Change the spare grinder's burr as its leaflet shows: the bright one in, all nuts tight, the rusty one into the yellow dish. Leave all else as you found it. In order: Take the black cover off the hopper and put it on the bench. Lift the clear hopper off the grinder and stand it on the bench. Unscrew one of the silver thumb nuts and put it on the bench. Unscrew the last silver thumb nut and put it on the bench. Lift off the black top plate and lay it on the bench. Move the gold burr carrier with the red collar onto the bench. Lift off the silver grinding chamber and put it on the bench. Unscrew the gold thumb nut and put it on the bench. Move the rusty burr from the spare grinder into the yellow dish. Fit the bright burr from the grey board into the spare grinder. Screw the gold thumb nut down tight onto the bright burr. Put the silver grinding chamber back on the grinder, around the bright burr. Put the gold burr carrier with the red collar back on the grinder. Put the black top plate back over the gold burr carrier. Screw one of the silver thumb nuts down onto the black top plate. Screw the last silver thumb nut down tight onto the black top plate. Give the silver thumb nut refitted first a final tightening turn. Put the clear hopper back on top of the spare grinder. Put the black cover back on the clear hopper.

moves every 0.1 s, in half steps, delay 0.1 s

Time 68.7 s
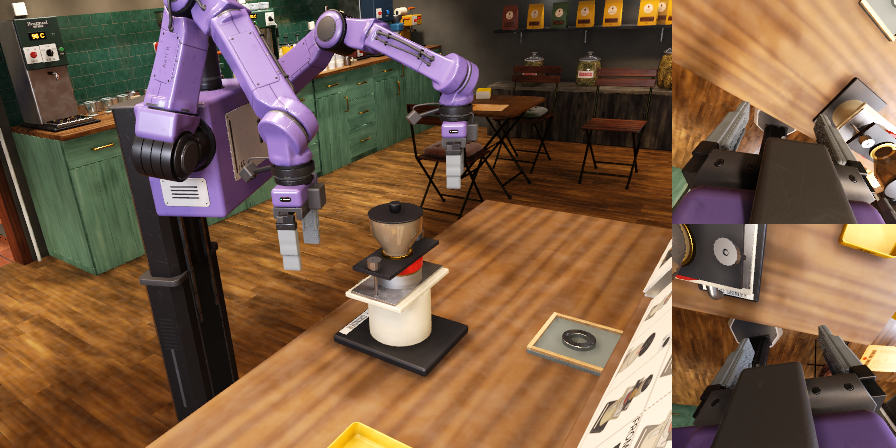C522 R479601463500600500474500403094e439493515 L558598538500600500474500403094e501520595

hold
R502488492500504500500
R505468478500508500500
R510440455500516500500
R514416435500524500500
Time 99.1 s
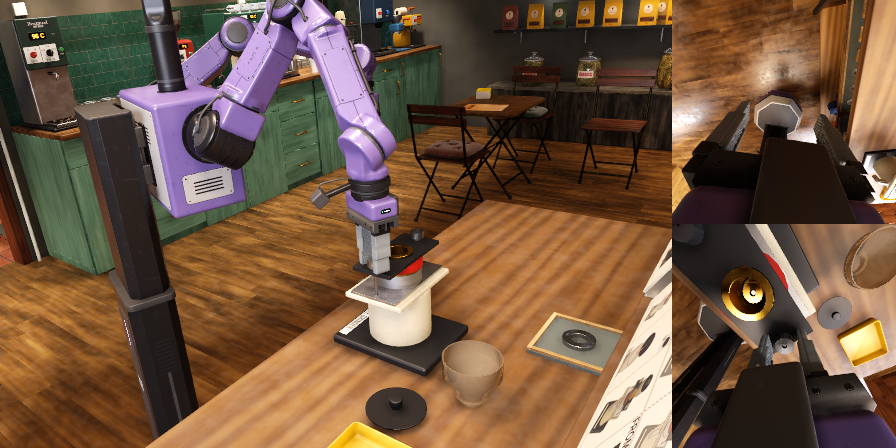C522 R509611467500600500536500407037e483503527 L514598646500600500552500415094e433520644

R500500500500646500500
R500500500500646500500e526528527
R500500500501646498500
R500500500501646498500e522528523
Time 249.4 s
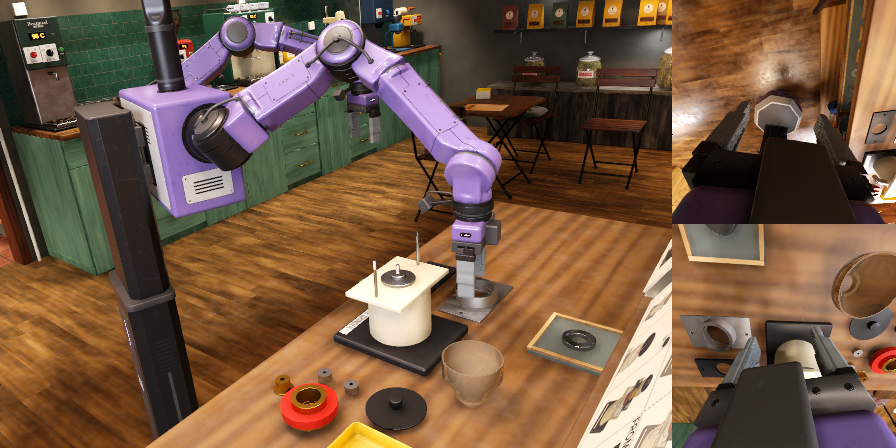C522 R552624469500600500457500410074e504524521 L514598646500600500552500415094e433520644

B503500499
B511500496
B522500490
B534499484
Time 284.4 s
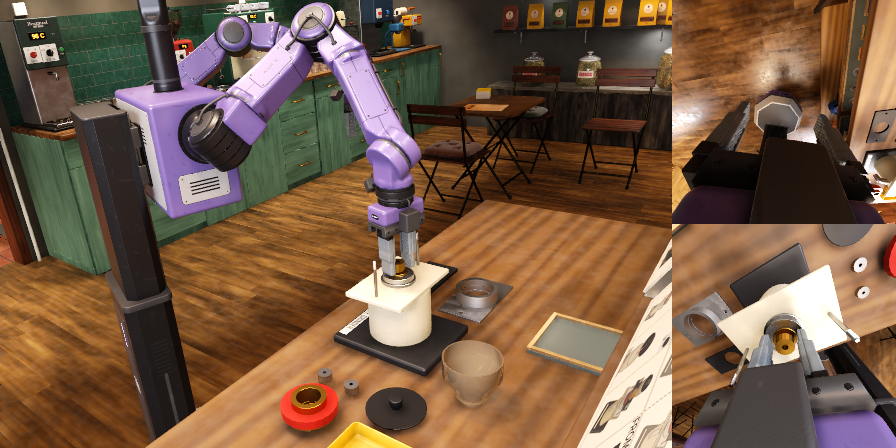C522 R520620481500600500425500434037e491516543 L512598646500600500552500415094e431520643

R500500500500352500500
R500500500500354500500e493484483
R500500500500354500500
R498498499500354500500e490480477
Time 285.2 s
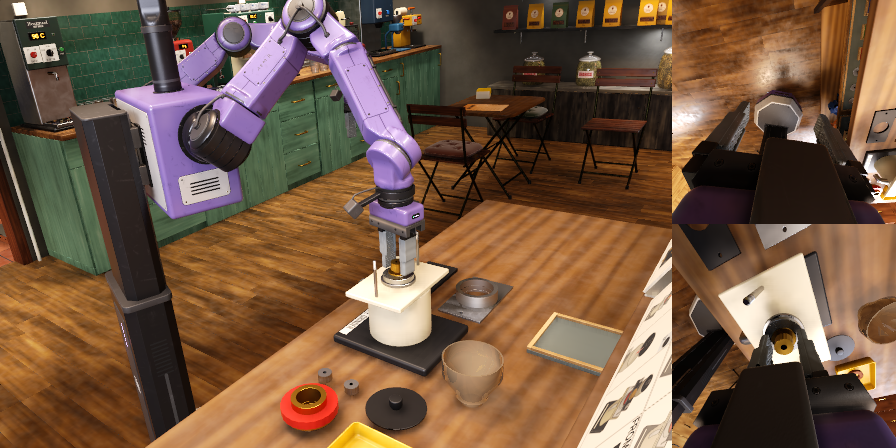C522 R520620481500600500571500429037e488510535 L512598646500600500552500415094e431520643

R500500500500354500500
R500500500501354498500e480476460
R500498500501354498500
R500500500499360497500
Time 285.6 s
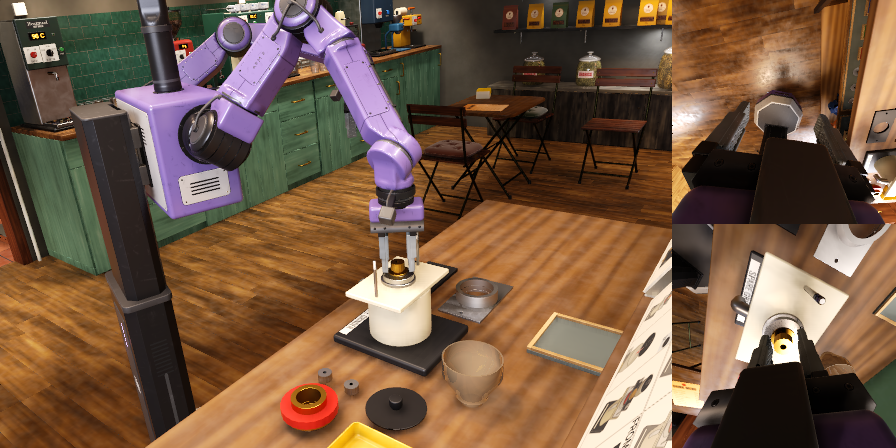C522 R520620481500600501600500503037e485506529 L512598646500600500552500415094e431520643

R500500500498398499500
R500500500498442499500
hold
R499500502500494500463
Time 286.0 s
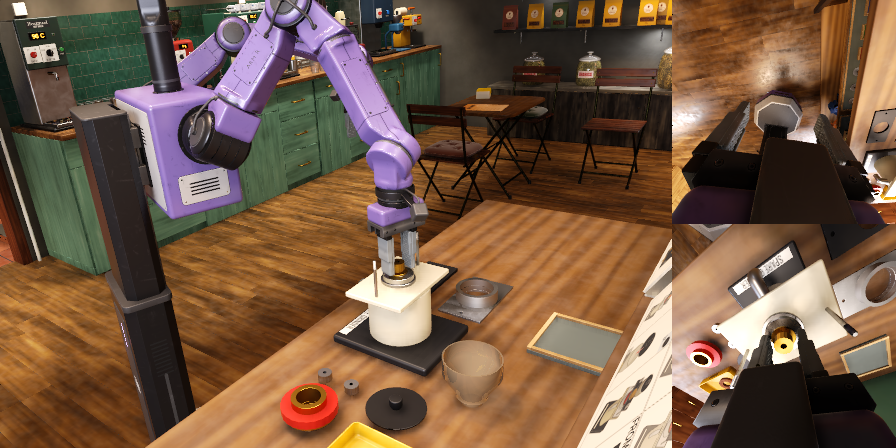C522 R520620481500600500584500554037e482503523 L512598646500600500552500415094e431520643

hold
hold
hold
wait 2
R502498501500546500500e511510522
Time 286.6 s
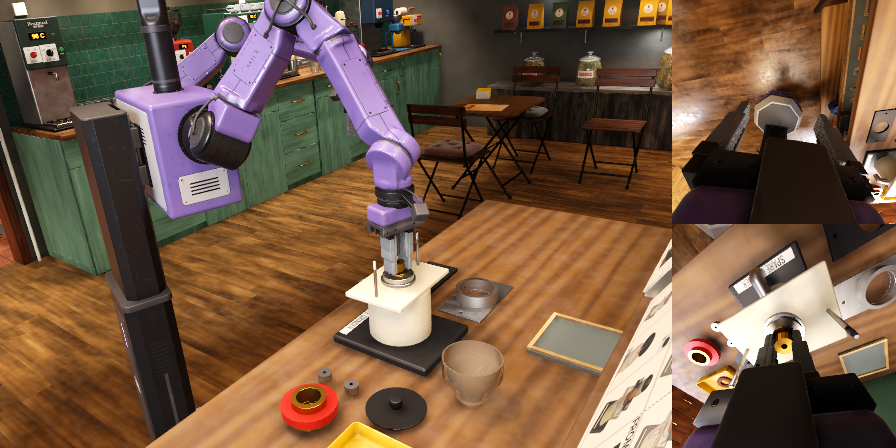C522 R520620481500600500584500555024e482503522 L512598646500600500552500415094e431520643

R502500501500590500500
R502500501500626500500e524524549
R502500501500640500500
R502500501500646500500e521528550
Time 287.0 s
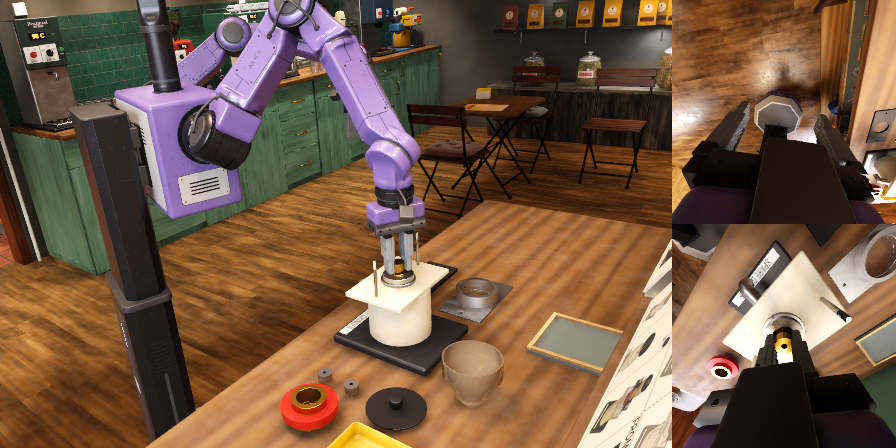C522 R520620481500600500598500521023e484504527 L512598646500600500552500415094e431520643

R502500501500648500500
R502500501500646500500e518530543
R502500501500646500500
R502500501500646500500e517528536
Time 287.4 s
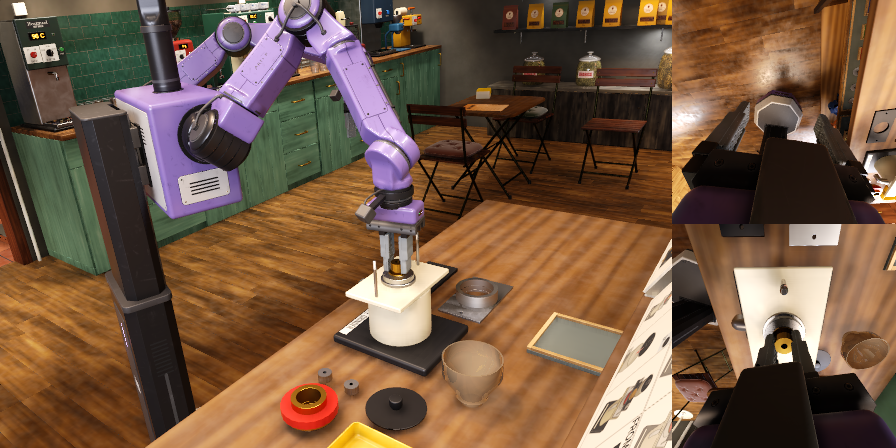C522 R520620481500600500583500444023e487508534 L512598646500600500552500415094e431520643

R504500502500648500500
R504500500500648500500e514526530
R504500500500648500500
R504500500500646500500e510524523
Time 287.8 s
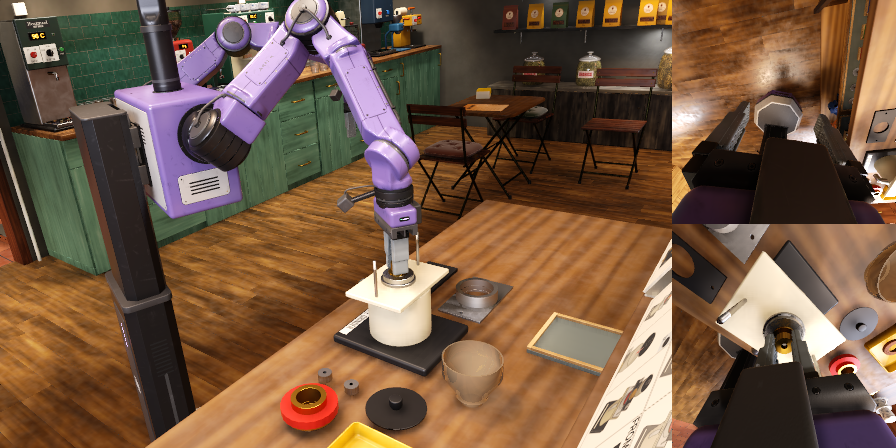C522 R520620481500600500516500401023e489512539 L512598646500600500552500415094e431520643

R504500500500646500500
R503500499500648500500e510520519
R503498499500648500500
R504498497500648500500e508518515
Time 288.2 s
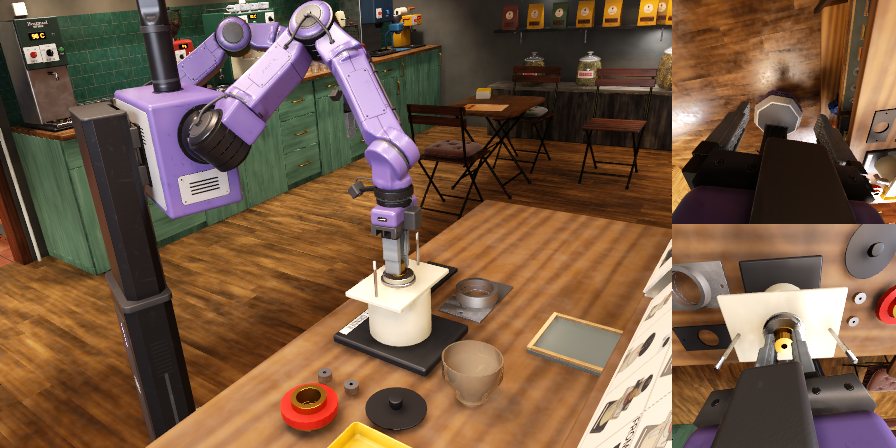C522 R520620482500600500440500420023e490516543 L512598646500600500552500415094e431520643

R504498497500648500500
R504500497500646500500e507518513
R504500497500646500500
R503500499500646500500e506516510
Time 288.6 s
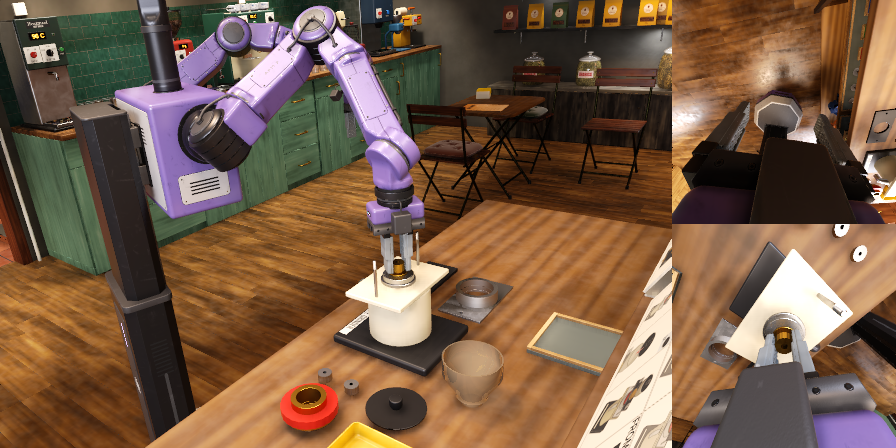C522 R520620482500600500401500490023e491518545 L512598646500600500552500415094e431520643

R503500499500648500500
R501500498500648500500e506514510
R501500498500648500500
R501500498500648500500e505512507
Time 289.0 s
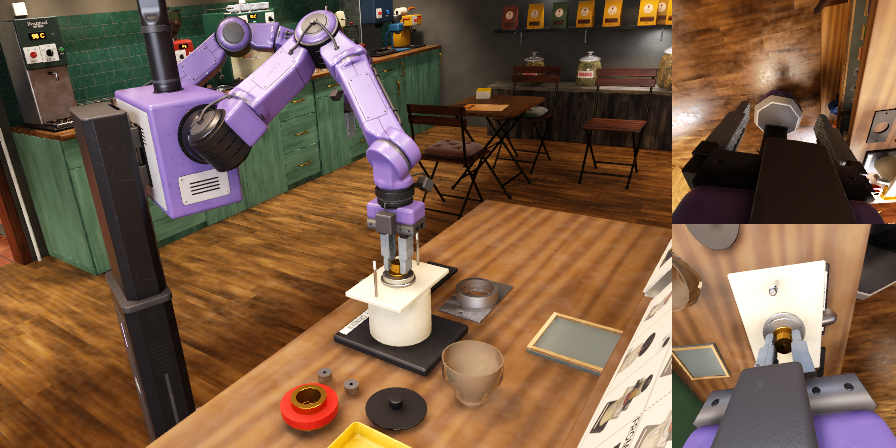C522 R520620482500600500424500565023e492520547 L512598646500600500552500415094e431520643

R501500498500646500500
R501500498500646500500e503510506
R501498498500638500500
R500498500500602500500
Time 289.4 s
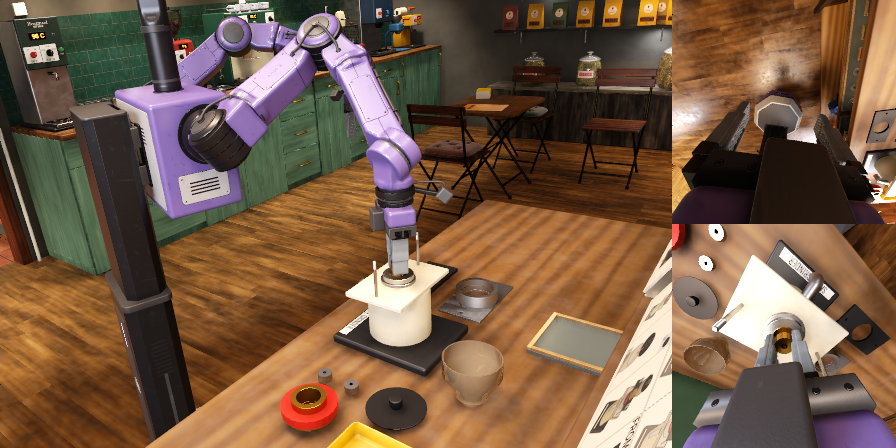C522 R520620482500600500495500600023e493522547 L512598646500600500552500415094e431520643

R500498500500552500514
R500498500500478500500e501502503
R500498500500418500500
R500500500500378500500e501498498
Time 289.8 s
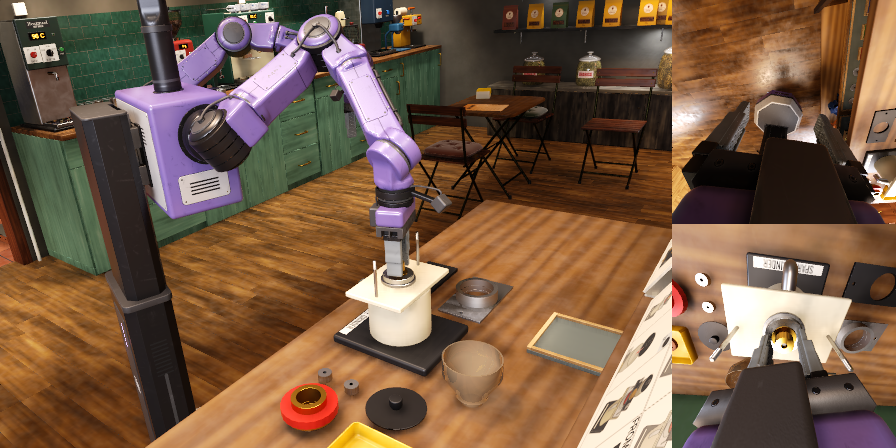C522 R520620481500600500533500594037e493522548 L512598646500600500552500415094e431520643

R500502500500360500500
R500500500500356500500e498494495
R500500500500354500500
R498500499500354500500e497494494
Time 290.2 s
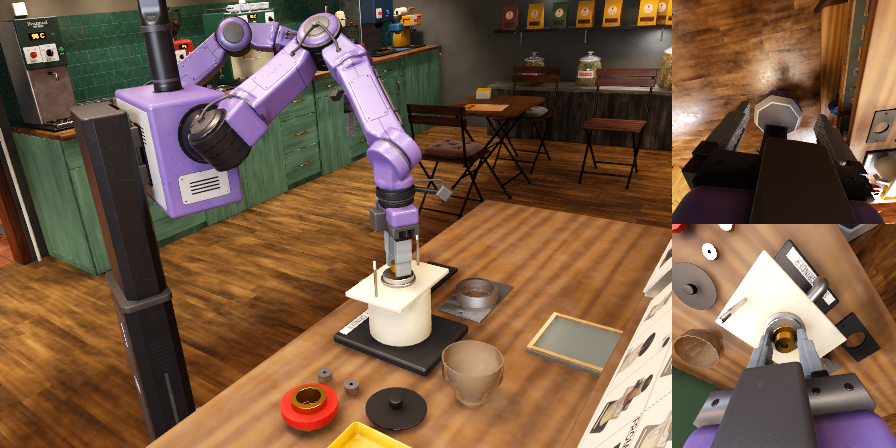C522 R521620481500600500464500593037e493521547 L512598646500600500552500415094e431520643

R497500501500354500500
R499500502500354500500e497492494
R500498500500352500500
R500500500500352500500e498490490
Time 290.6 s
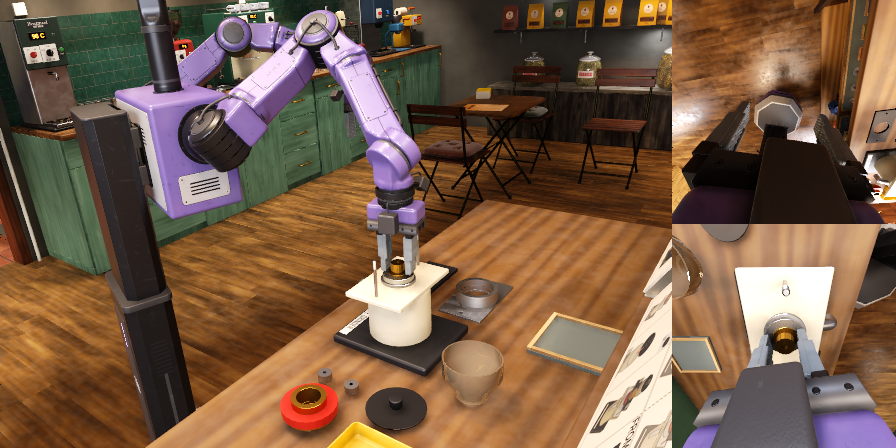C522 R520620481500600500408500538037e492520546 L512598646500600500552500415094e431520643

R500500500500354500500
R500500500500354500500e497490489
R500500500500354500500
R500498500500354500500e494486486
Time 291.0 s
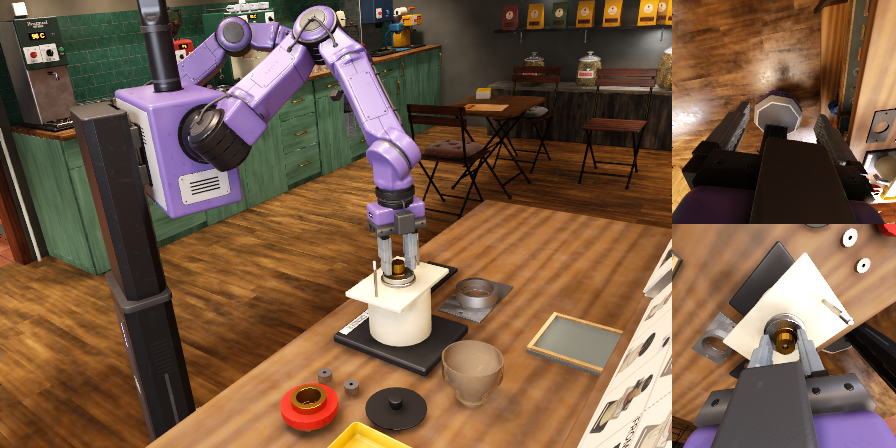C522 R520620481500600500409500459037e491517544 L512598646500600500552500415094e431520643

R500500500500354500500
R499500502500352500500e492484485
R500500500500352500500
R498500499500352500500e493484483
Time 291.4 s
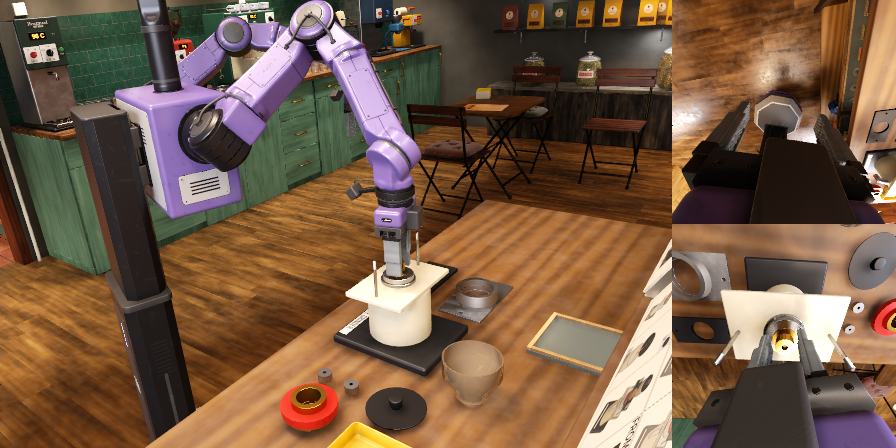C522 R521620481500600500467500405037e490515541 L512598646500600500552500415094e431520643

R500498500500354500500
R500498500500354500500
R500498500500354500500e487476473
R500500500500354500500
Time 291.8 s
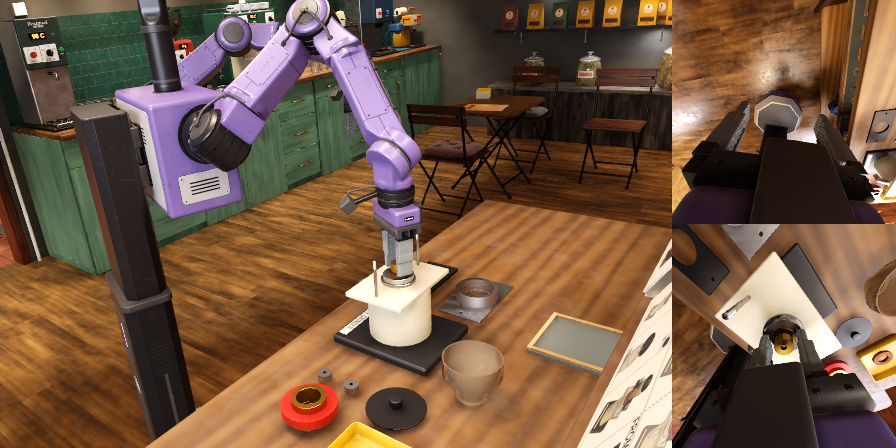C522 R520620481500600501547500412037e489512538 L512598646500600500552500415094e431520643

R498500499498354499500e486478470
R499500502498354499500
R499500502500354500500e482476461
R500500500500354500500
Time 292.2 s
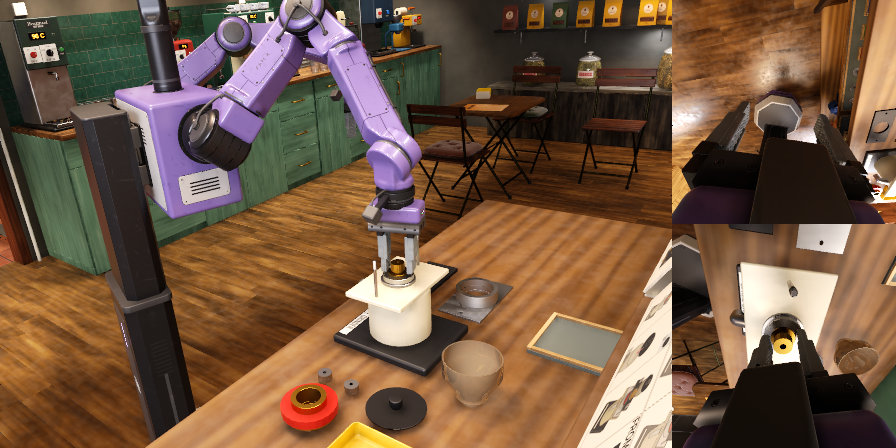C522 R520620481500600500596500473037e487508532 L512598646500600500552500415094e431520643

R500500500500360500500e480478456
R500500500501398498500
hold
R500498500500478500500
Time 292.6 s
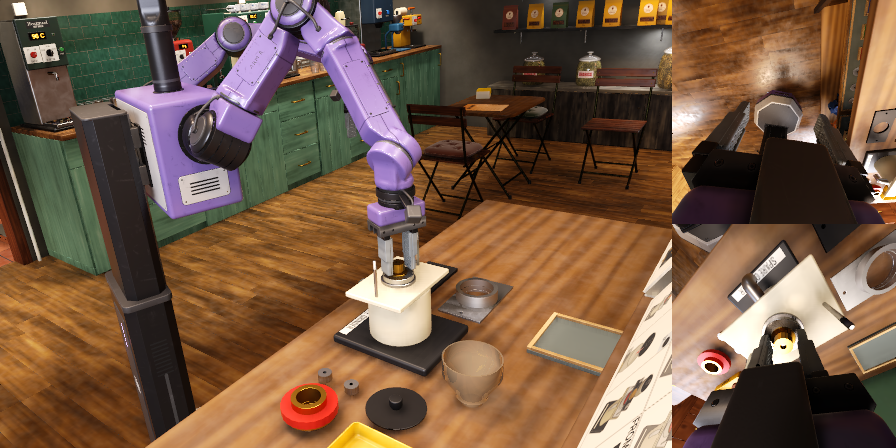C522 R520620481500600500588500547037e484504525 L512598646500600500552500415094e431520643

R500498500500494500463
hold
hold
hold
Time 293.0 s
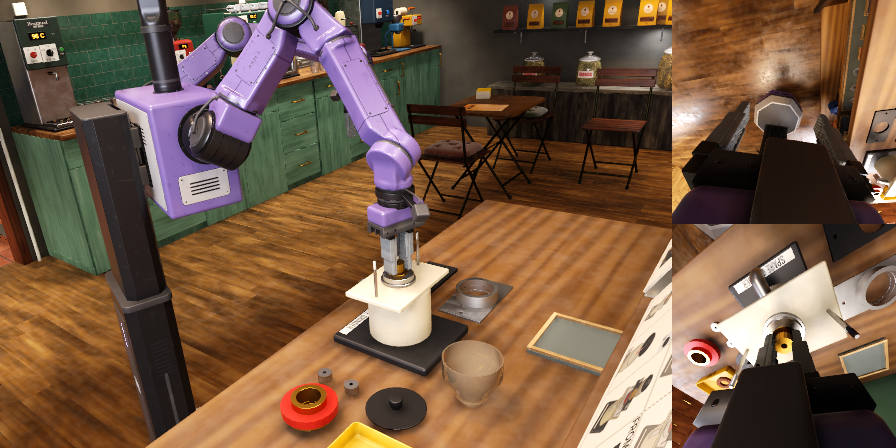C522 R520620481500600500583500555024e483504524 L512598646500600500552500415094e431520643

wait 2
R502500501500544500500
R502500501500588500500e515516535
R502500501500624500500
R501500503500638500500
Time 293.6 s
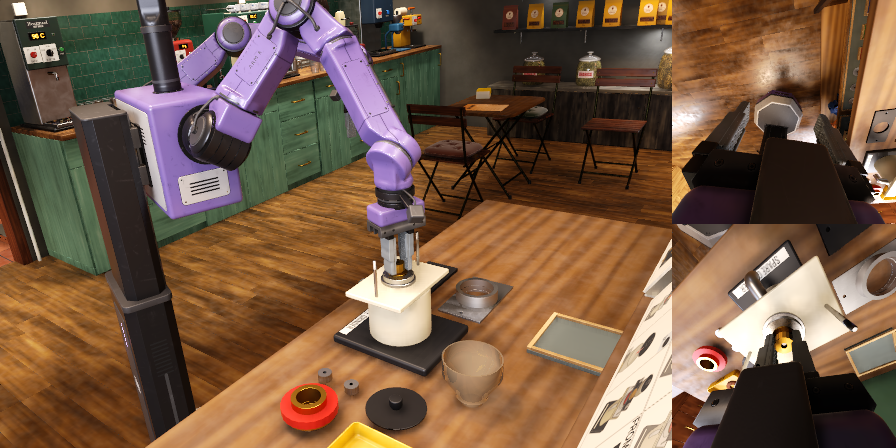C522 R520620481500600500592500539023e484504526 L512598646500600500552500415094e431520643

R501500503500642500500e519526546
R501500503500644500500
R502500501499644502500
R504500502499644502500e516528538
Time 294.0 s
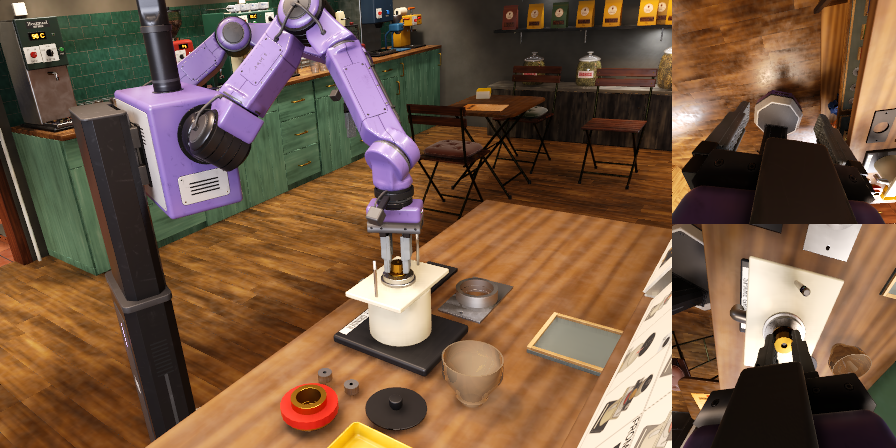C522 R520620481500600501593500464023e487508533 L512598646500600500552500415094e431520643

R504500502499644502500
R504500502499644502500e514528534
R504500500500644500500
R504500500500644500500e513524527
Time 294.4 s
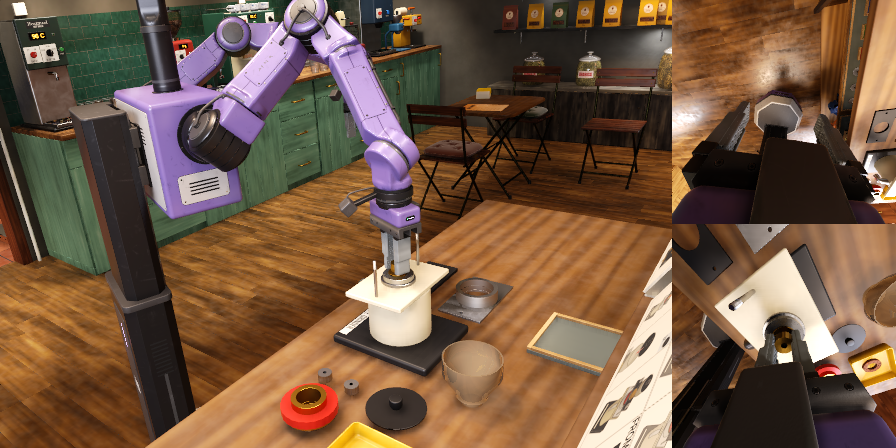C522 R520620481500600500539500408023e489512538 L511598646500600500552500415094e431520643

R504500500500644500500
R504500500500642500500e511522522
R505500498500644500500
R505500498500644500500e508520515
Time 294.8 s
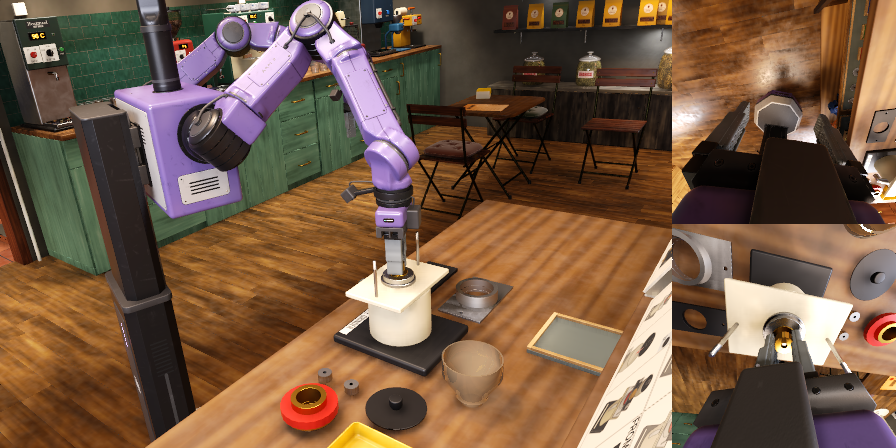C522 R520620482500600500462500408023e491515542 L511598646500600500552500415094e431520643

R505500498500644500500
R504500497500644500500e507518513
R504500497500644500500
R504500497500644500500e506516510
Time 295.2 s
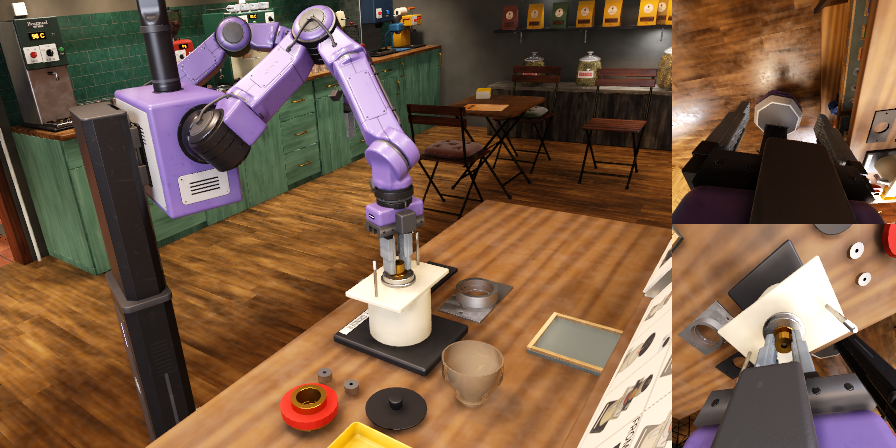C522 R520620482500600500407500462023e491518545 L511598646500600500552500415094e431520643

R504500497500644500500
R502500496500636500500e507514508
R502500496500600500500
hold
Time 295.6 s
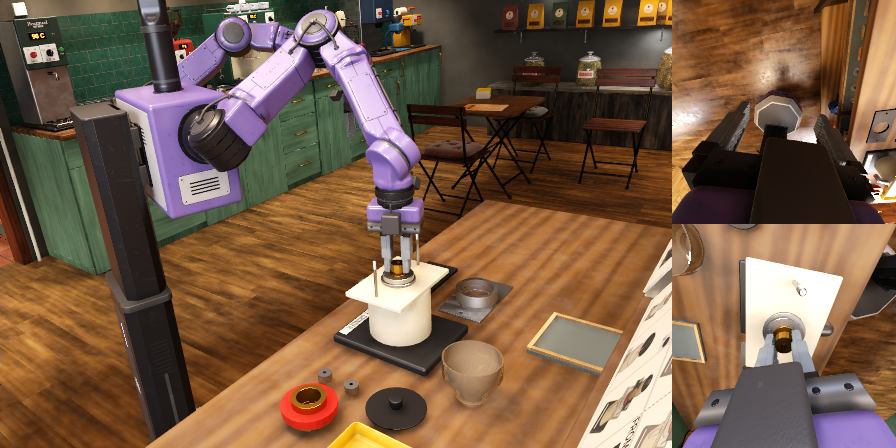C522 R520620482500600500408500539023e492520546 L512598646500600500552500415094e431520643

R501500498500526500500
hold
R501500498
hold
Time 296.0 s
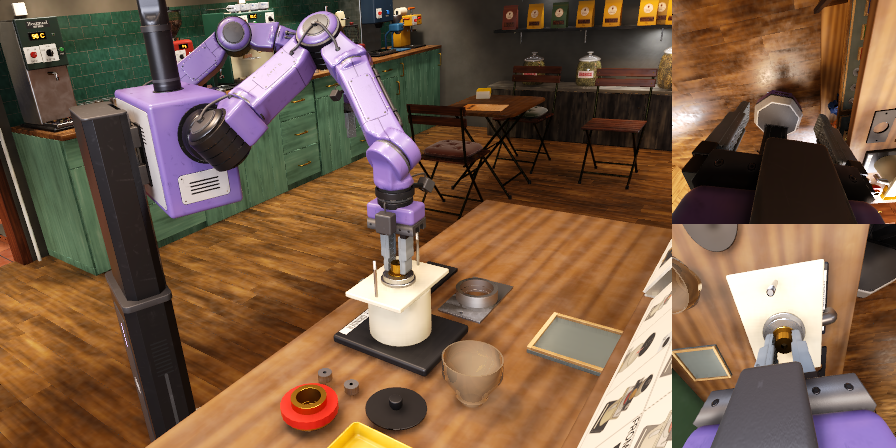C522 R520620482500600500419500559023e493521547 L512598646500600500552500415094e431520643

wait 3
R501500498500524500500
R501500498500540500500
R501500498500540500500
hold
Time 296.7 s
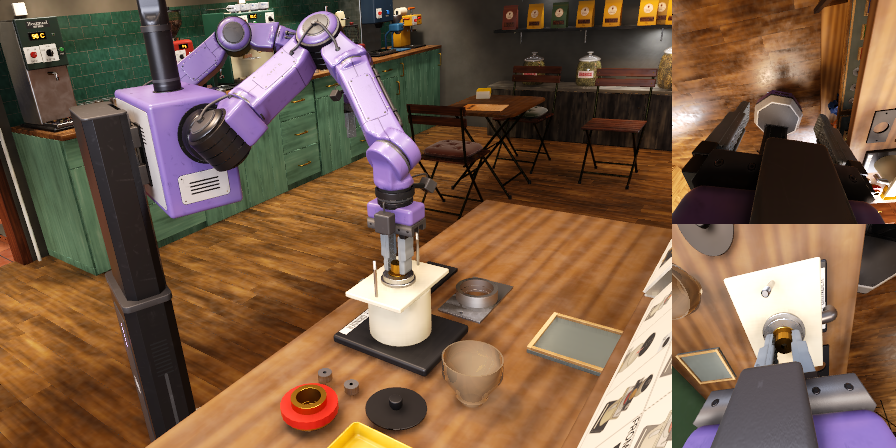C522 R520620482500600500424500565023e493520547 L512598646500600500552500415094e431520643

hold
hold
hold
hold
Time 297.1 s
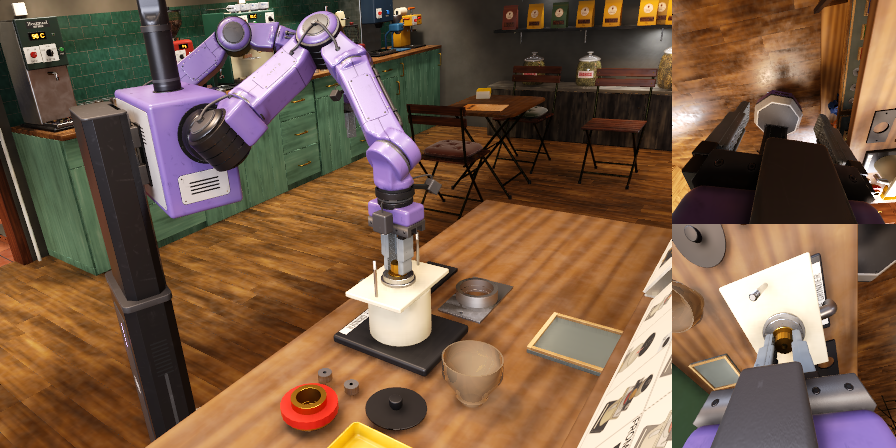C522 R520620482500600500431500573024e493520547 L512598646500600500552500415094e431520643

hold
R501500498500504500513
hold
hold
hold
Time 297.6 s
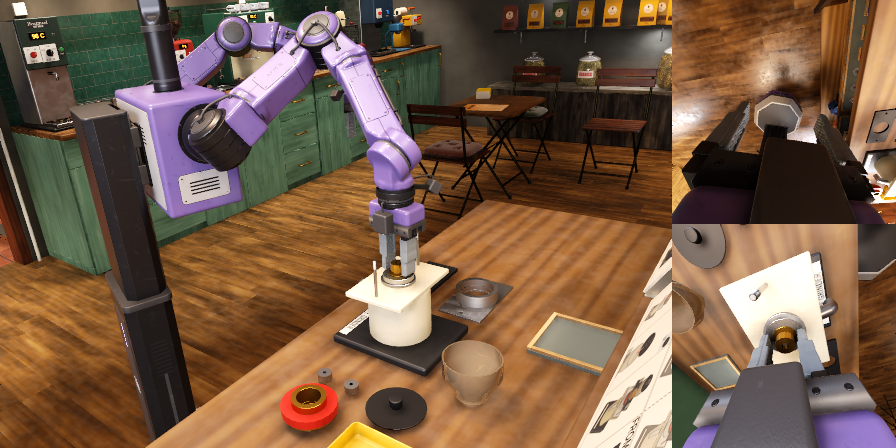C522 R521620481500600500432500574037e493520546 L512598646500600500552500415094e431520643

hold
hold
R500500500500500500463
hold
hold
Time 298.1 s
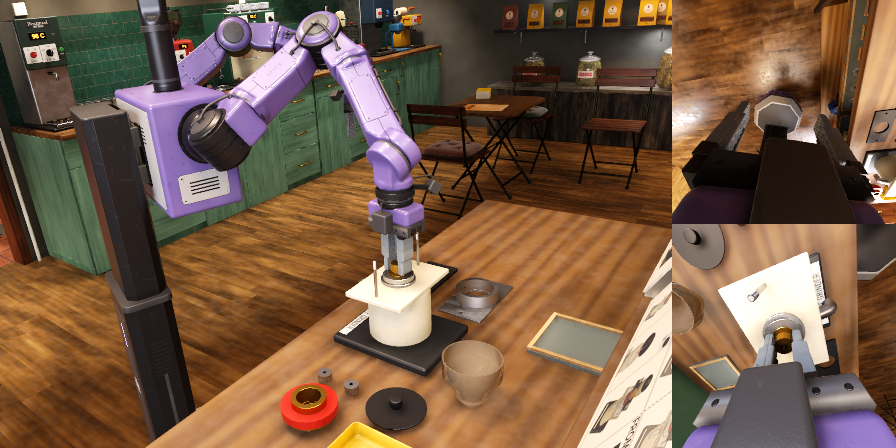C522 R520620482500600500432500574024e493520546 L512598646500600500552500415094e431520643

hold
R501500498500520500500e500506504
R501500498500558500500
R501500498500596500500e503510508
R501500498500618500500
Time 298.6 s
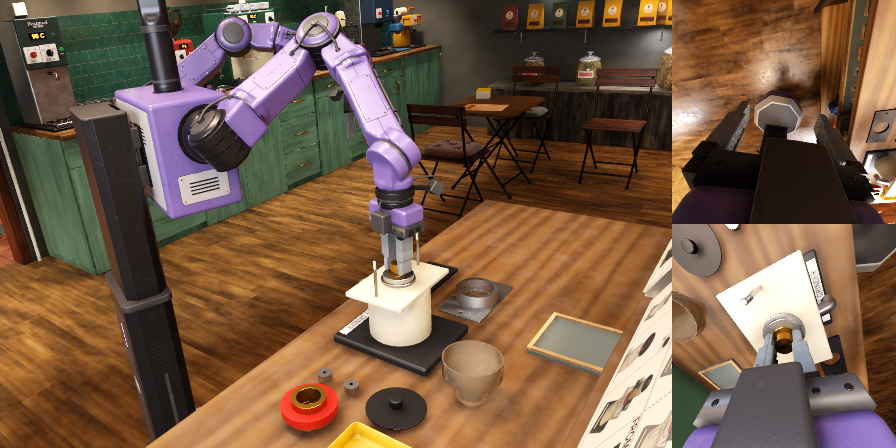C522 R520620482500600500444499583025e493521547 L512598646500600500552500415094e431520643

R501500498500606500500
R501500498498570499500
hold
hold
